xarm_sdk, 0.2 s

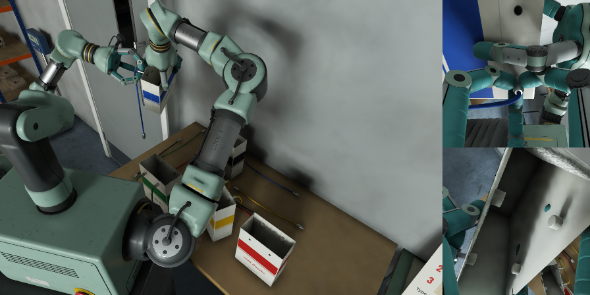R 557 -8 1336, 42 19 -89, -8 -97 -25, 71, tips 0 -45 146, 36 25 146, -30 28 145. L 516 36 1360, 1 -97 -24, 9 -24 97, 7, tips 0 12 132, 7 -5 132, -10 -7 132. Base. Camera -229 -338 1801, 73 11 -68, 20 -98 6
right.set_servo_cartesian([556.8, -8.4, 1336.2, -164.4, -23.0, -10.8])
right.set_gripper_position(424)
right.move_thumb(0.0, -44.8, 145.9)
right.move_index(36.4, 24.7, 145.7)
right.move_middle(-30.4, 28.3, 145.1)
left.set_servo_cartesian([515.9, 35.7, 1360.2, 103.8, 4.8, 1.8])
left.set_gripper_position(39)
left.move_thumb(0.0, 12.4, 131.8)
left.move_index(7.4, -4.7, 131.6)
left.move_middle(-10.5, -6.9, 132.2)
base.move(0.0, 0.0, 0.0)

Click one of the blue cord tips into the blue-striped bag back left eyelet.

right.set_servo_cartesian([555.3, -4.1, 1338.0, -164.7, -22.9, -11.5])
right.set_gripper_position(327)
right.move_thumb(0.0, -37.3, 144.8)
right.move_index(26.0, 14.8, 143.4)
right.move_middle(-23.9, 13.7, 142.6)
left.set_servo_cartesian([516.0, 39.1, 1359.9, 103.8, 4.8, 1.8])
left.set_gripper_position(38)
left.move_thumb(0.0, -4.5, 118.9)
left.move_index(-14.1, 8.0, 110.3)
left.move_middle(12.1, 6.8, 111.5)
